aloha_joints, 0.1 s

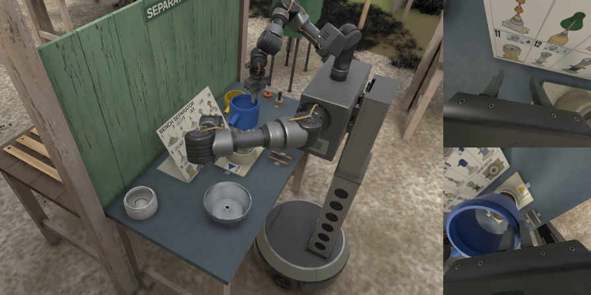R joints 125 -3 -96 111 -70 29 48, 377 30 323, 0 0 -100, -36 -93 0, 12. L joints 94 50 -115 124 -63 -29 -20, 483 319 93, 34 1 -94, 2 -100 0, 54. Torso joints 718. Base. Camera -134 1179 1194, 37 -62 -69, -86 -52 0
[1.643, 0.871, -2.012, 2.156, -1.101, -0.500, -0.351, 0.49, 2.173, -0.044, -1.672, 1.933, -1.213, 0.514, 0.838, 0.11, 0.718, 0.000, 0.000, 0.000]

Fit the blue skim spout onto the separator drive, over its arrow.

[1.643, 0.870, -2.012, 2.157, -1.102, -0.500, -0.350, 0.49, 2.162, -0.044, -1.677, 1.940, -1.211, 0.500, 0.851, 0.00, 0.718, 0.000, 0.000, 0.000]
